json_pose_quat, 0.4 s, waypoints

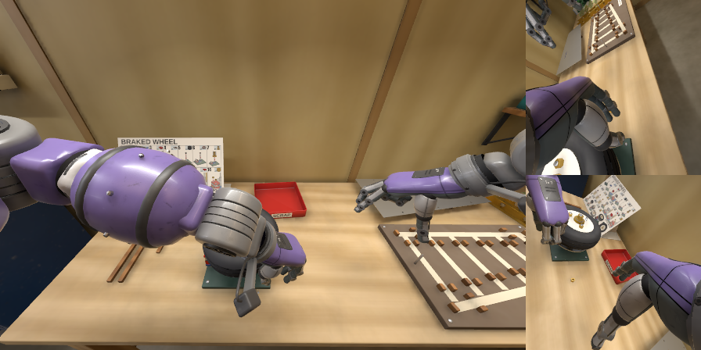R 416 -266 1070, 0 0 -100, 70 71 0, 96, tips 15 -12 123, 23 106 124, 6 106 125, -10 40 66. L 346 -29 974, 4 16 -99, -36 92 14, 26, tips 15 -26 124, 24 -68 125, 6 -67 125, -10 -41 66. Base. Head 0 34. Camera 165 0 1358, 83 0 -56, 0 -100 0
{"right": {"position": [0.416, -0.266, 1.070], "rotation": [0.002, 0.381, 0.925, 0.000], "gripper": 0.096, "thumb": [0.015, -0.012, 0.123], "index": [0.023, 0.106, 0.124], "middle": [0.006, 0.106, 0.125], "ring": [-0.010, 0.040, 0.066]}, "left": {"position": [0.346, -0.029, 0.974], "rotation": [0.033, -0.180, 0.980, 0.075], "gripper": 0.026, "thumb": [0.015, -0.026, 0.124], "index": [0.024, -0.068, 0.125], "middle": [0.006, -0.067, 0.125], "ring": [-0.010, -0.041, 0.066]}, "base": [0.000, 0.000, 0.000], "head": [0.001, 0.600]}

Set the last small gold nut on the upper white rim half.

{"right": {"index": [0.023, 0.106, 0.125], "middle": [0.007, 0.107, 0.125]}, "left": {"position": [0.349, -0.047, 0.957], "rotation": [0.025, -0.331, 0.942, 0.058], "gripper": 0.027}}
